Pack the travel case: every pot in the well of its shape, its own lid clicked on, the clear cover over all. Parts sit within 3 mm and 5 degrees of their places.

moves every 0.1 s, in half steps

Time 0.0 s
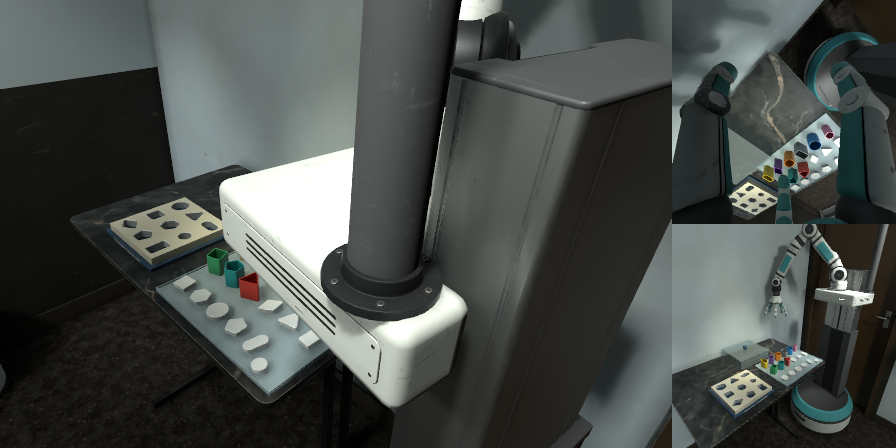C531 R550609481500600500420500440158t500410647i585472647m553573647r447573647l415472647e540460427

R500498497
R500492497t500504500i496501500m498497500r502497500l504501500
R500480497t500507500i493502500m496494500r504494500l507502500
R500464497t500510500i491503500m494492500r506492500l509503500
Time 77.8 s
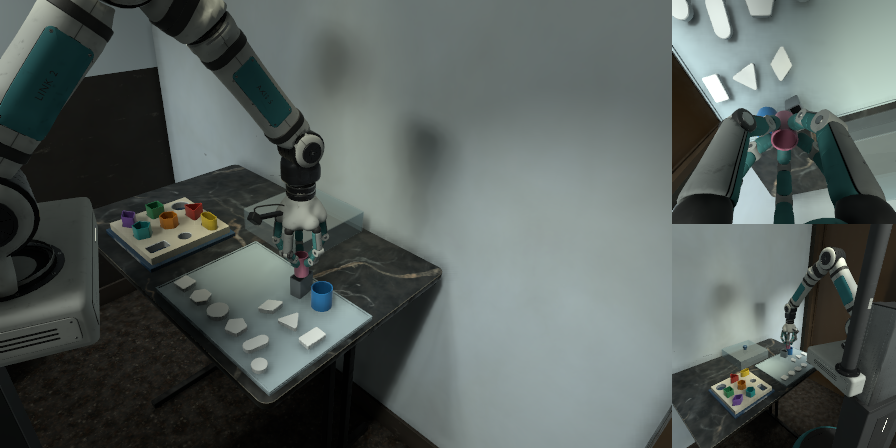C531 R485645457500600500545500589027t500479646i520493646m513518646r487518646l480494646e430507415

R410502558
R410500558
R410500558
R410500558
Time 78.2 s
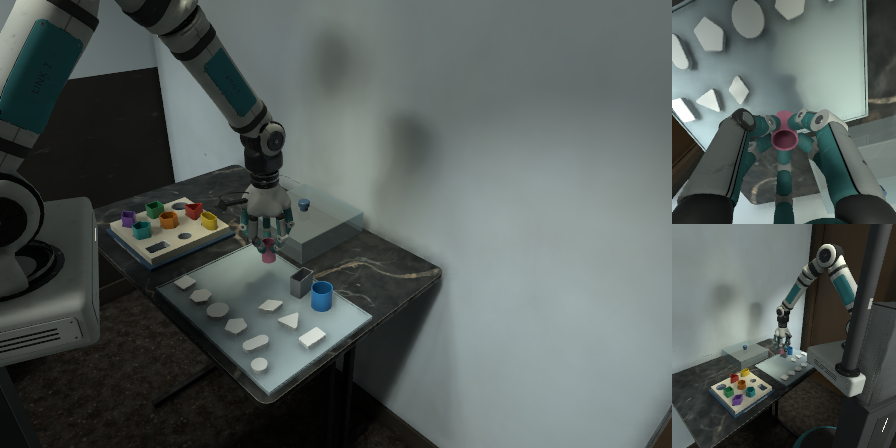C531 R465646470501600500545500589027t500479646i520493646m513518646r487518646l480494646e422505420

R412500559
R410500558
R410500558
R410500558
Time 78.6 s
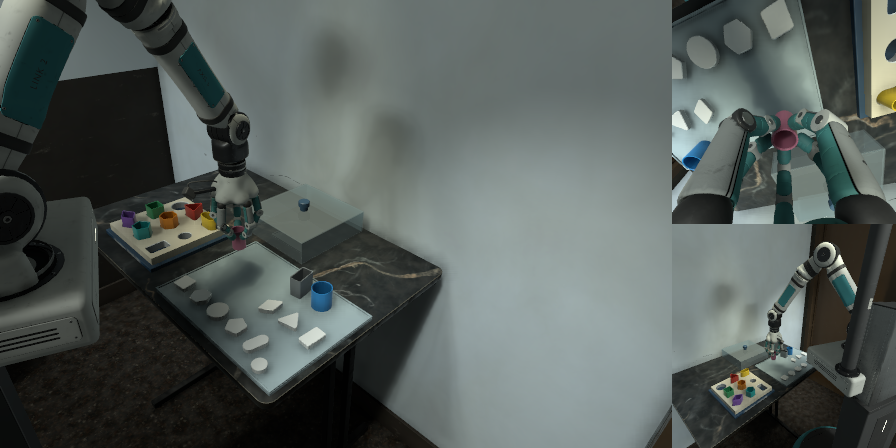C531 R446646483501600500545500589027t500479646i520493646m513518646r487518646l480494646e413505426

R409500559
R409502559
R410502558
R413502557t500509495m491490494r507489494l512503494
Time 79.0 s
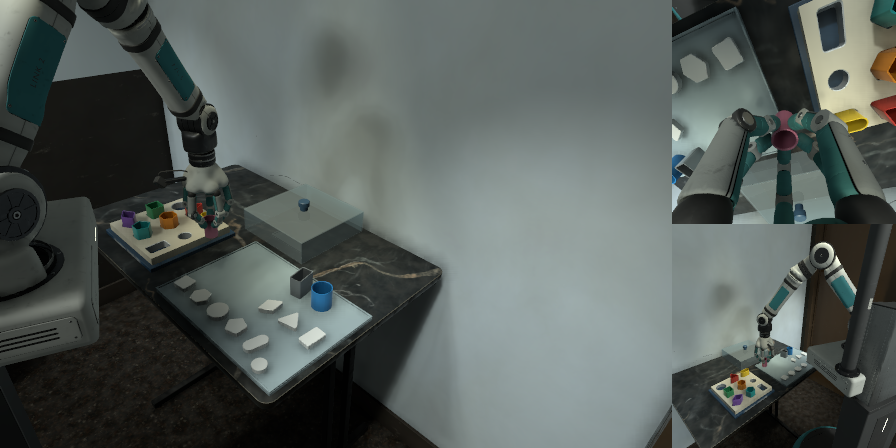C531 R427647496501600500545500589027t500479646i520493646m513518646r487518646l480494646e405507433

R416502555
R426510547
R438516537
R458524526
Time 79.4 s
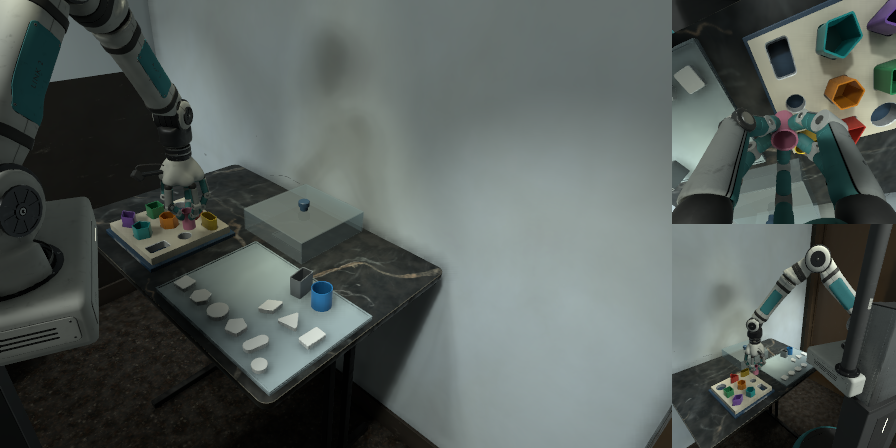C531 R411649507500600500545500589027t500479646i520494646m512518646r487517646l480493646e398511439

R473528516
R489526506m492489493l512505494
R497518500
hold
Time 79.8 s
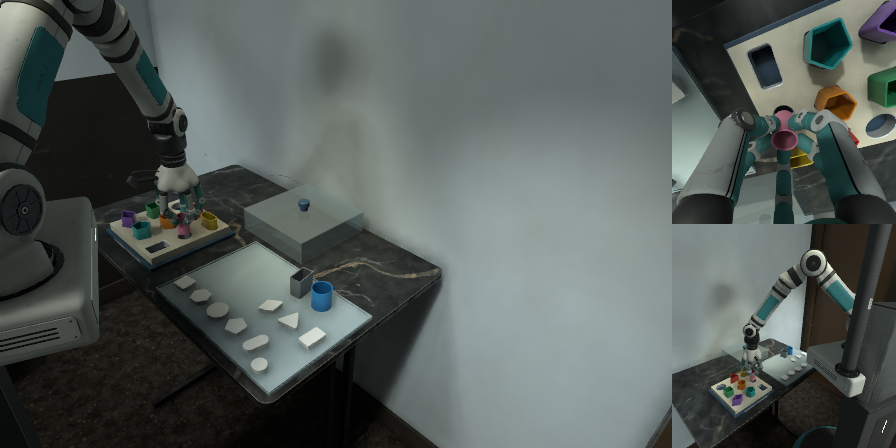C531 R407655509500600500545500589027t500479646i520494646m512518646r487517646l480493646e397514443

R500502497
hold
hold
hold
R499500496
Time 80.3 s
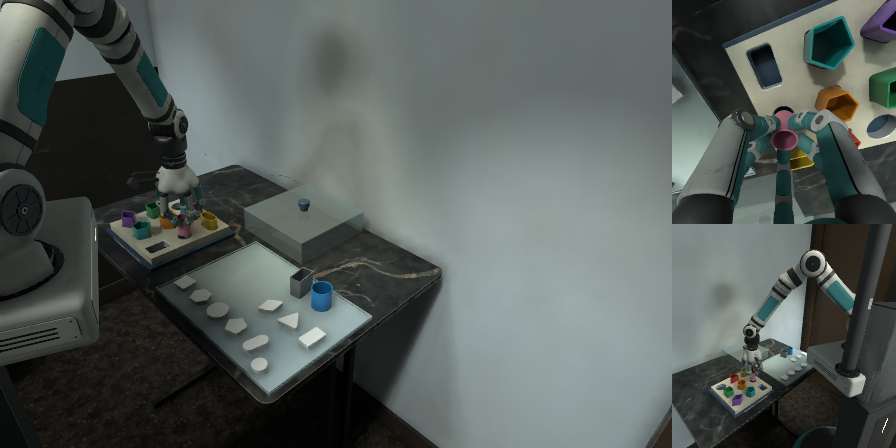C531 R407656509500600500545500589027t500479646i520494646m512518646r487517646l480493646e397515444

R499502496
R499506496
R500508497i487503493m493488494r509490494
R500508497
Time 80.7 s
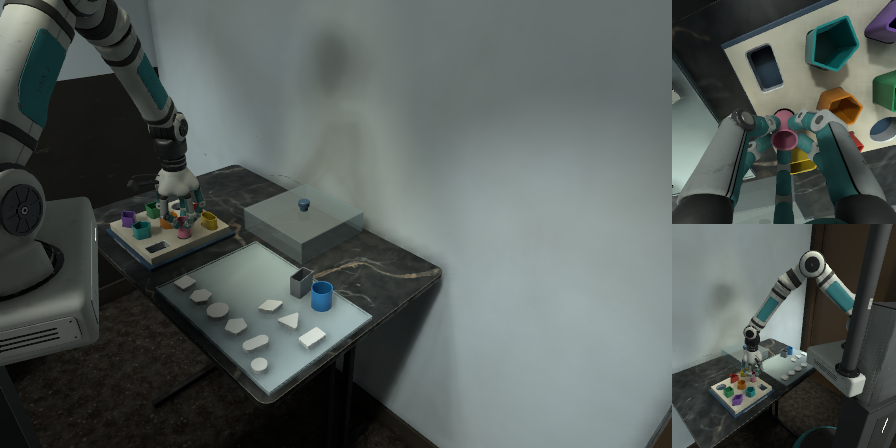C531 R407657509500600500545500589027t500479646i520493646m513518646r487518646l480493646e398515444

R499506499
R499506499503500500500
R499506499
R500508497
